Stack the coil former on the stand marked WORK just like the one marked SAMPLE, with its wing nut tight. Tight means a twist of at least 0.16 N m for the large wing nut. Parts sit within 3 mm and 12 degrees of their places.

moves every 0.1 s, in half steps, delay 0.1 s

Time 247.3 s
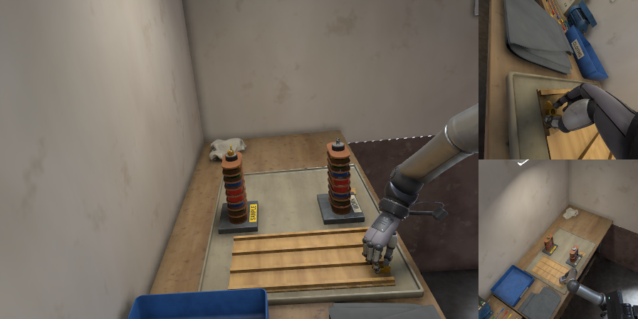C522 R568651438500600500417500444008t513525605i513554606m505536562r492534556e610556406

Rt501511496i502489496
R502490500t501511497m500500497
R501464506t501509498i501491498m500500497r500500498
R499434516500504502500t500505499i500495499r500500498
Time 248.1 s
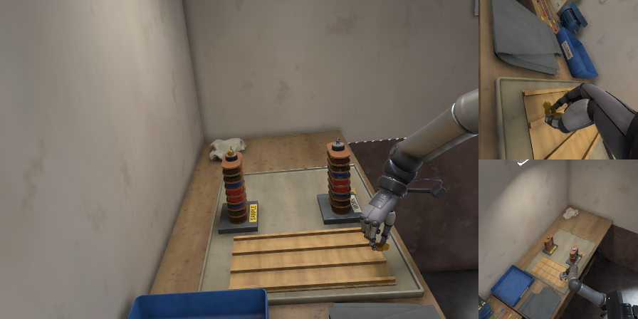C522 R568637443500600500414500449006t513526604i513553605m506537556r492534550e614550405

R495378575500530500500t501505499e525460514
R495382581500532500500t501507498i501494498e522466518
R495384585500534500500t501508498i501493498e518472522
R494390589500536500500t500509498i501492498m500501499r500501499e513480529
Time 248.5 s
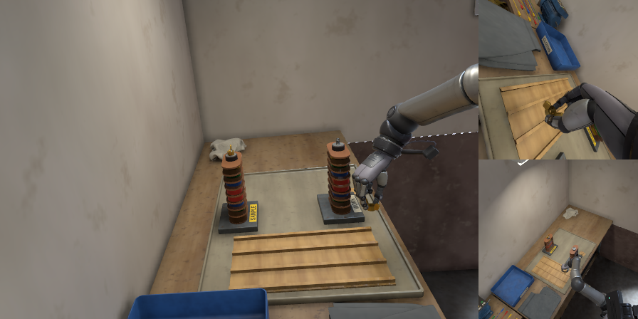C522 R566618455500600500407500463006t513526604i513552605m506537555r492535549e618543407

R492394595500536500500t500510497i501491497m500501498r500501498e507486538
R491404601500536500500t501510497i502490497e502492548
R492412611500534500500e497500562
R490424617500534500500t501509497m500500499e495508575
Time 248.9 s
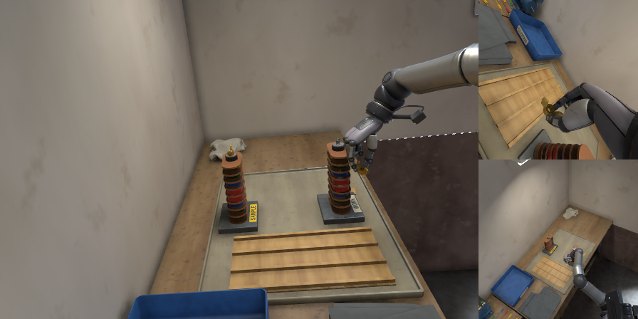C522 R565602470500600500402500482003t513529604i513551605m506538554r492536548e620540412

R491438625500532500500i501491497e492516587
R489452629502530500500e493524597
R490468633502528500500e496534609
R489480627502524502500e502542610
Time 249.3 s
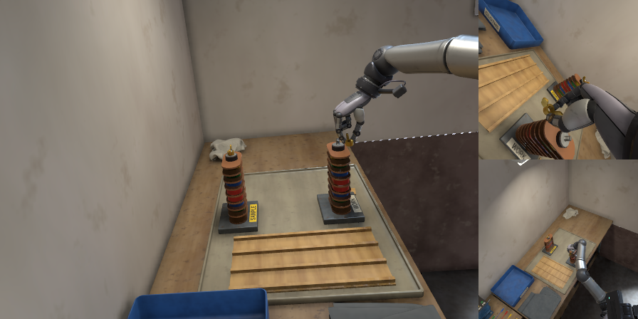C522 R563592490501600499400501499002t513529604i513551605m506538553r492536547e619542425

R492492609500516502500e505544604
R495496581500510502500e507538584
R498498546t501506498i501493498
R500498520t501503499i501496499
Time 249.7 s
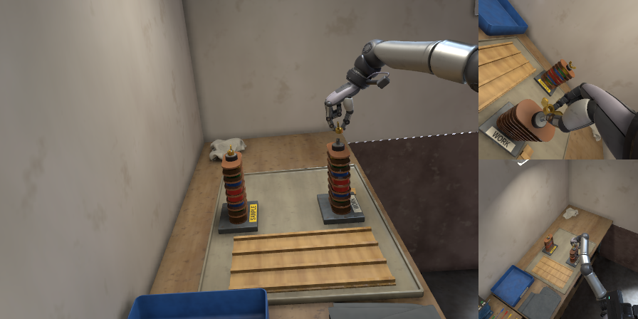C522 R561591507500600499400500508002t513529604i513551605m506538553r492536547e619548441

Rt500502500i500497500m500500501
Rm500500502r500500501
Rr500499502
Rt501505499i501495499m500500502
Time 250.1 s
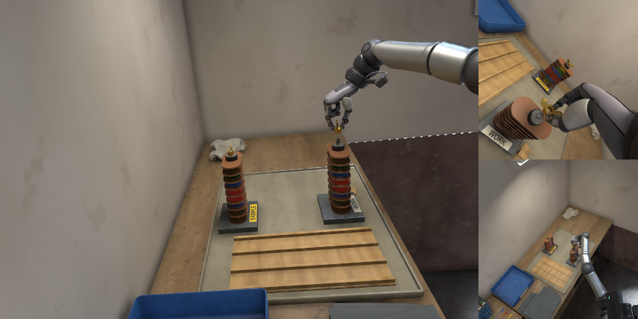C522 R561590509500600499400500509004t513528604i513551605m506538554r492536548e620550444

R502500500498500500500
R502504502492498503500
R503510506484498505500
R503516510475496508500
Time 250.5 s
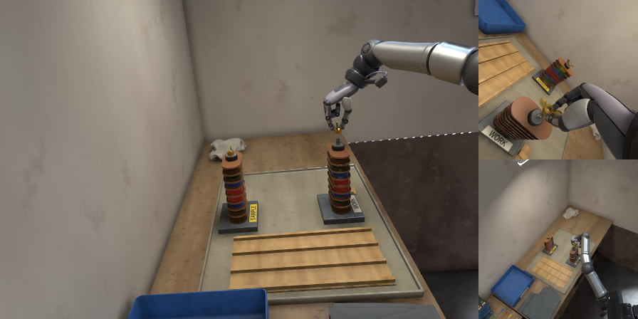C522 R561591509499600497400500509003t513528604i513551605m506537556r492535549e620550445

R503518512469496509500
R503518510469496509500
R505514508475498508500
R504508504
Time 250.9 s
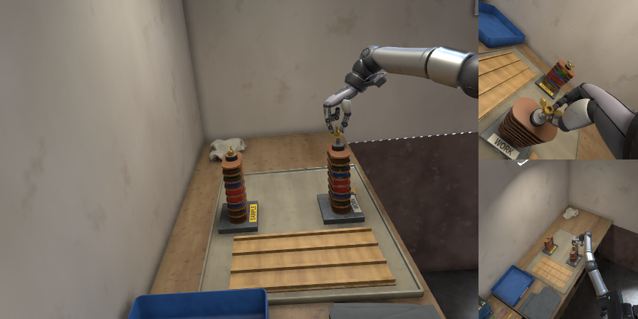C522 R561594511495598482400496507003t513528604i513551606m506538556r492535549e623554454

hold
hold
hold
R502500498496502500500
R502502500492506503500
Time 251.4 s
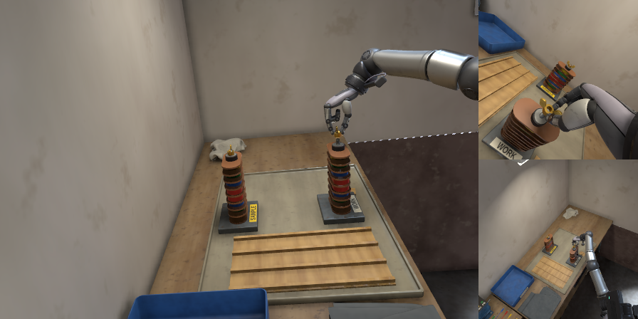C522 R561595511493597477400495507003t513528604i513551606m506537556r492535549e625556457

R502506500
R502510500
R502512498
R502514498
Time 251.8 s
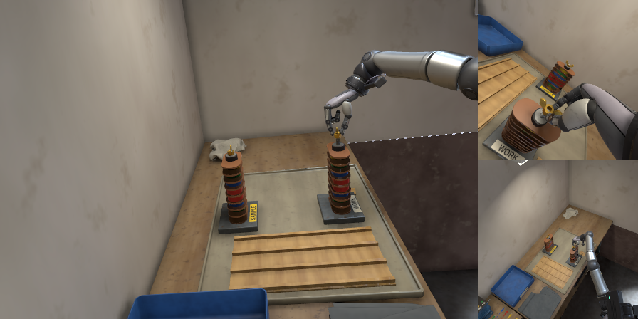C522 R561596511492596474401494510003t513528604i513551606m506537556r492535549e625556458

R502514498
R502514498500502500500
R502510498500512500500
R504506498500524500500
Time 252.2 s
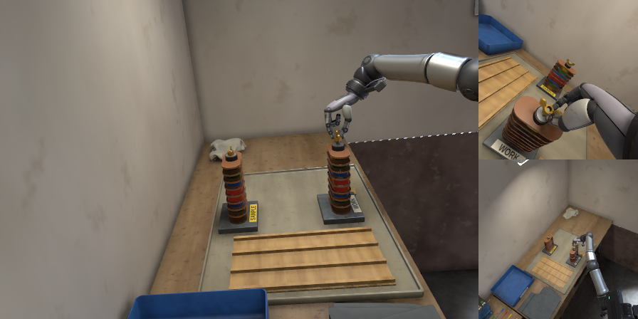C522 R561598511492596474401494510003t513528604i513551605m506537556r492535549e624557458

R506500495500532500500
R505498493500536500500t500505499i501495499
R505498493500538500500t500505498i501494498e481476449
R505498493500538500500t501506498i501493497m500500499r500501499
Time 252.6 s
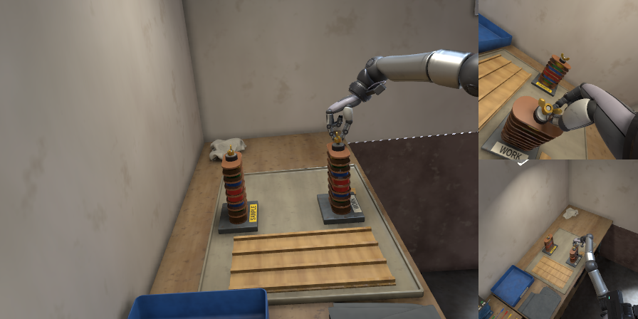C522 R562599511488596475403494524001t513530604i513550605m506538556r492535549e623552452

R505498493500538500500
R505498493500536500500t502507498i501492497m500500498r500501498
R503498494500528500500t502508498i501490497
Rt503508498
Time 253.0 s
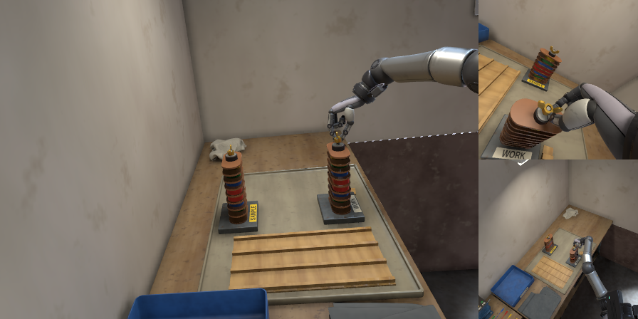C522 R562599511483596478410494543000t512532603i513549605m506538554r492536548e620549444

R502498496m500500499
Rt504506498i502491497
Rt503504499i501493498
Rt504503499i501494498
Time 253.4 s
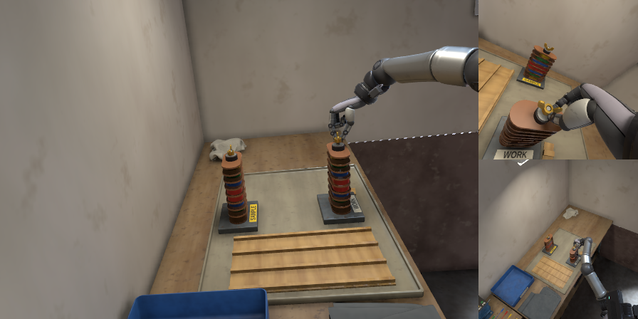C522 R563599511481596479414494550000t511532603i513549605m506538553r492536547e619548442

Rt502502500i500496499
Rt500501500i500498500
R502496496t499500500i500501500
R504494496t500498500i500502500
R505492493t501497500i500503500
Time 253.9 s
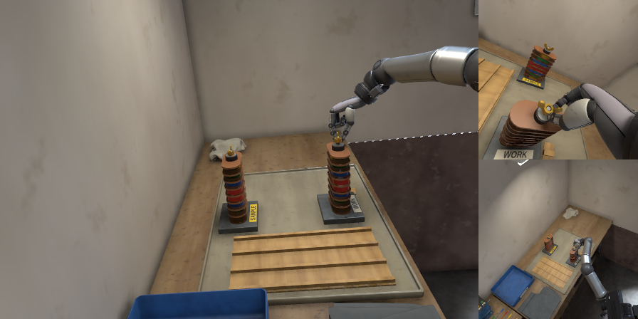C522 R563599511482596479413494550000t511531604i513550606m506538553r492536547e619548442

R507492493t501495500i500504500
R509492493t501487500i500512499m500499504r500499504
R518494496504502496500t501480501i500521499
R528498498507502493500m500500505r500499505
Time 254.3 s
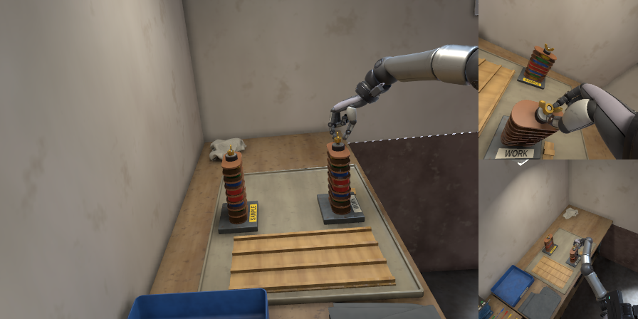C522 R563598510482596479413494550009t512525604i513557606m506537554r492536548e620547441

R540500496511504489500i500508500m499500505r500499504
R547498492513504489500i500499500m499500505r500499504
R546498478513504487500t500498500e492486453
R541498464513504487500m500500502e491488439
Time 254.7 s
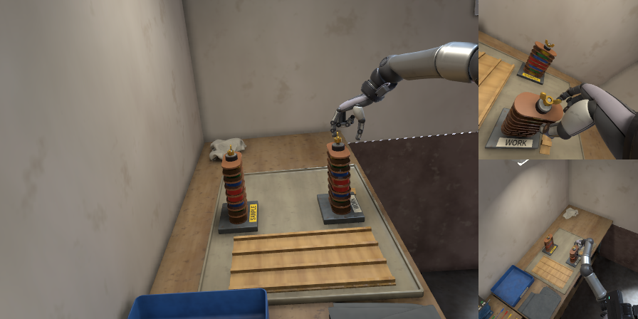C522 R568598510486598484414496551033t512509605i513573605m505537560r492534554e620545437

R524498450511506487500e486494427
R505498441511504489500i499496501
R483496443511504489500i500495501
R464498451513504489500
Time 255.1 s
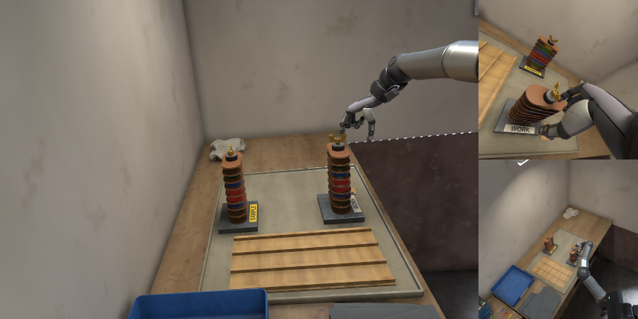C522 R573598504492599491415498553035t512508605i512574605m505537562r492534555e618544427

R449498470513504487500i501495500
R441500491513504489500i502497500
R445500515509504491500
R457502534i501502500
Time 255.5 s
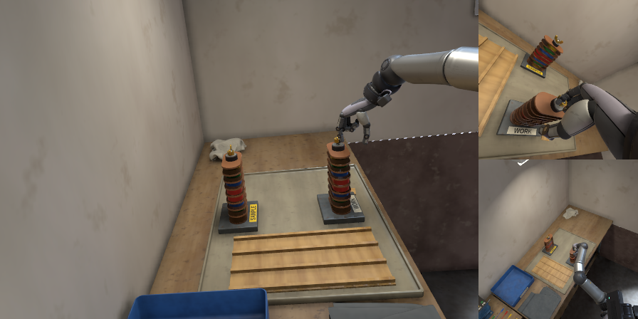C522 R567598499498600498417499555031t512508605i512567606m505536562r492534555e615547420

R480502548502504498500i501504500e490528549
R503500552500504500500e496520549
R526498548500506500500i500505499
R541498535i499505499
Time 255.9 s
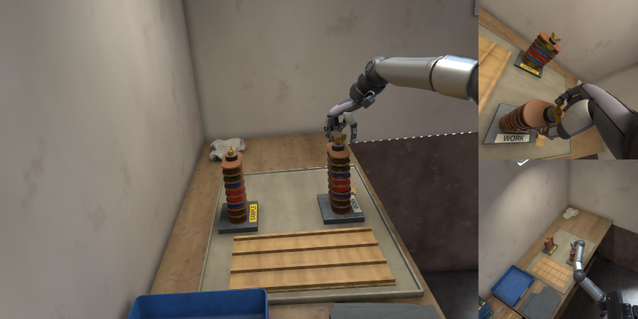C522 R562598505500600500418500557031t512508605i514567606m505537562r492534555e613551426

R554498515500504500500
R556498495500504500500i498502500
R550498472500504500500
R536498455500506500500
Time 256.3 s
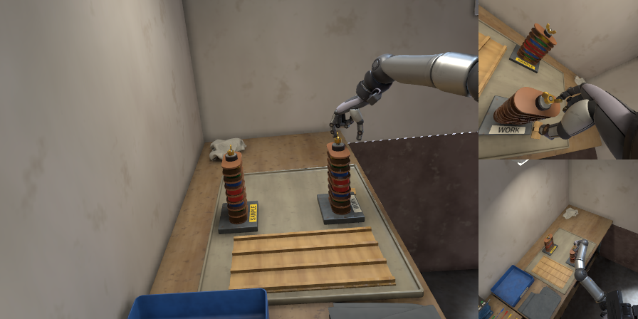C522 R569598509500600500419500559035t512508605i514574605m505537562r492534555e614549427

R515498444i499496500
R495498442500504500500e493502446
R474498450500504500500i500494501
R457498464500504500500i501494501
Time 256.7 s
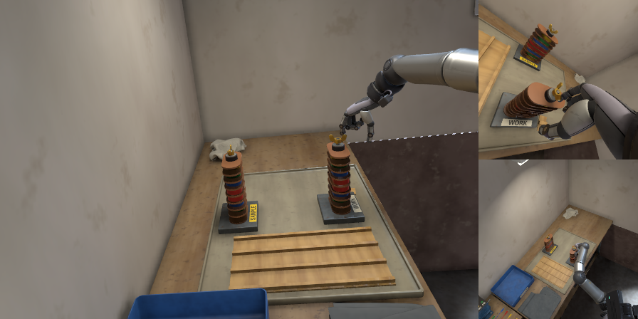C522 R572598502500600500421500561035t512508605i511575605m505537562r492534555e615547419

R446500485500504500500i502494501
R444502505i502497500
R452502528500504500500i502499500
R468502543i502502500
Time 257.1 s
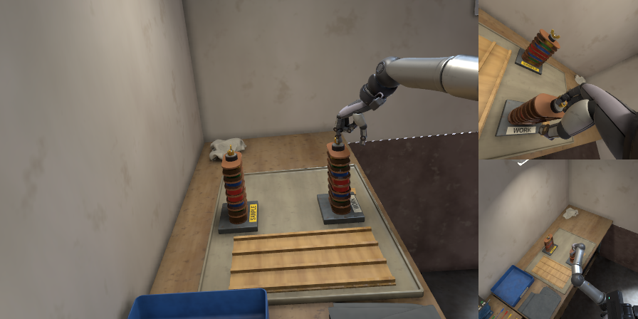C522 R566598499500600500422500563031t512508605i512567606m505537562r492534555e613550417

R490502551500504500500i501503500
R513500551500504500500i500504500e500512546
R534498541500504500500i499505500e504502528
R548498526500504500500i499505500e505494510
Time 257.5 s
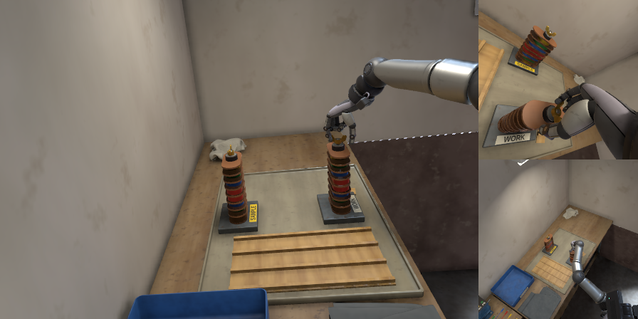C522 R562599506500600500423500564031t512508605i514567605m505537562r492534555e612552425

R556498503500506500500i499504500
R555498483
R543498462500504500500
R526498450500504500500
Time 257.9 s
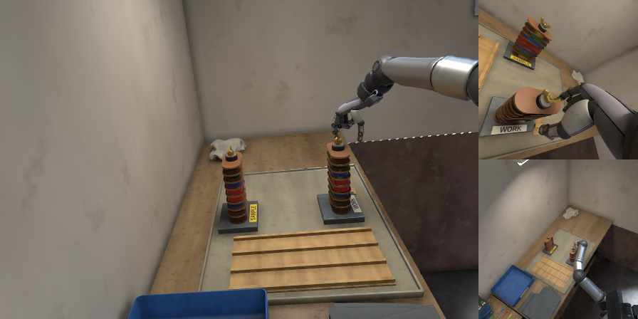C522 R569599508500600500425500566035t512508605i513574605m505537562r492534555e613551424

R503498444500504500500i499496500
R483498445500504500500i499494500
R464498457500504500500
R449498472500504500500i501494500e487526487
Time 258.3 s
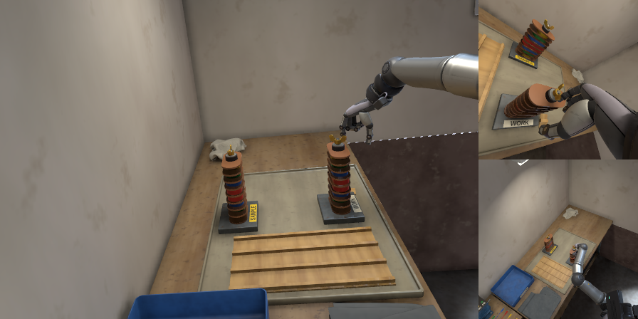C522 R571599501500600500427500568035t512508605i511574605m505537562r492534555e613549416

R443500495500504500500i502495500e483532512
R447502517i502498500e483534532
R461504538500504500500i502500500
R480504548500504500500i502502500
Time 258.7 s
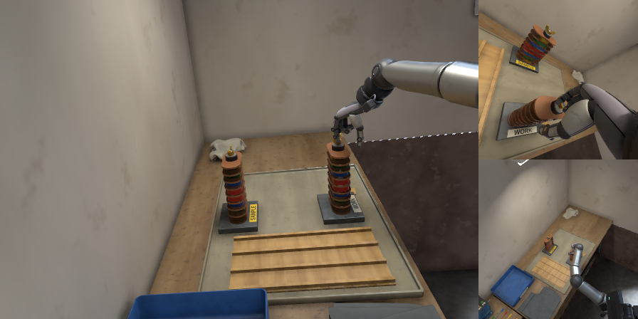C522 R564598499500600500428500570031t512508605i512567605m505537562r492534555e611553416

R503502552500504500500i501504500
R524500548500504500500i500505500
R543498532500504500500i499505500
R554498515500504500500i499505500
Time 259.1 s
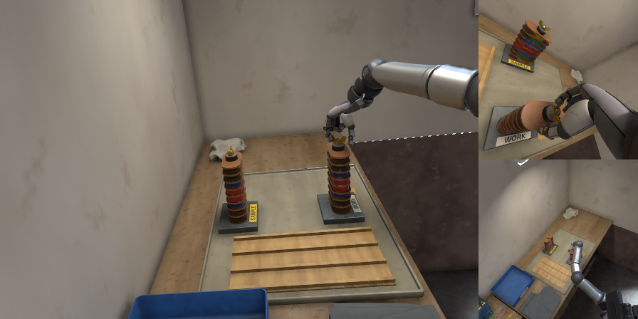C522 R562599506500600500430500571031t512508605i514568605m505537562r492534555e611555423

R556498493500504500500
R550498472500506500500e504484459
R534498455i499499500e501492448
R515498444500506500500i498497501
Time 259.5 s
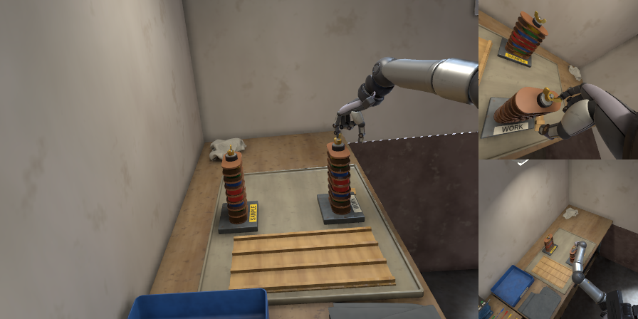C522 R570599507500600500431500573035t512508605i514575605m505537562r492534555e612551421

R491498445i499495501
R472498450500504500500i500493501
R455498466500504500500i501492500
R446500483
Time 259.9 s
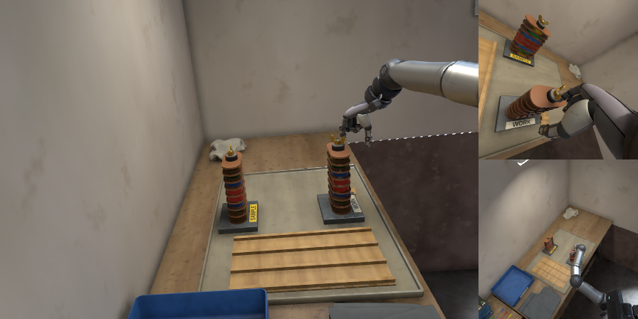C522 R570599499500600500434500575035t512508605i511574605m505537562r492534555e612552413

R444500507500504500500i502496500
R452502528
R472502545500504500500i502501500
R493502553i501503500e493518555
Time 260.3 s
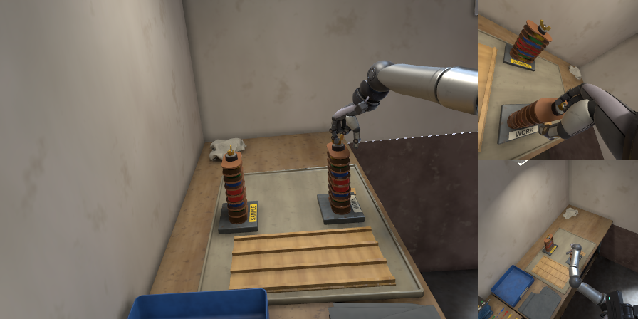C522 R562599499500600500435500576031t512508605i512566605m505537562r492534555e610555415

R516500549500504500500i500504500
R530498540500504500500i499505500
R516496525i499505500
R495494514i499505500
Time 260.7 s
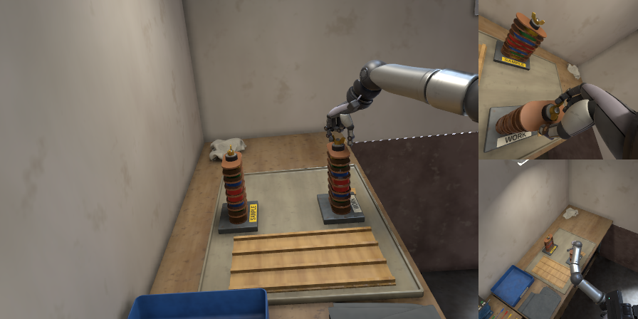C522 R562599506500600500437500577032t512508605i514568605m505537562r492534555e610557422

R487494509
hold
Ri499499500
Ri500498500
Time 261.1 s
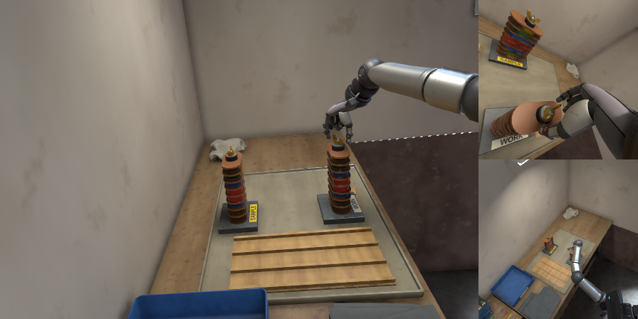C522 R561599509500600500437500578034t512508605i513573605m505537562r492534555e610557424

hold
hold
Rt500503500i500496500
Rt500511500i500488500
hold
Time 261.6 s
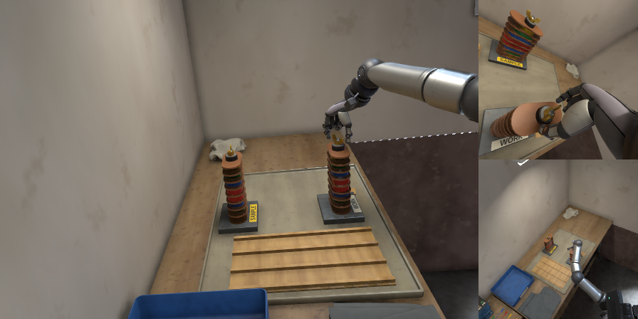C522 R561599509500600500437500578032t512508605i513570605m505537562r492534555e610557424

Rt500503500i500497500
Rt501508498i501492498m500500498r500500498
R502498498t501511498i501489498m500500497
R502498498500504500500t501506499i500494499r500500497
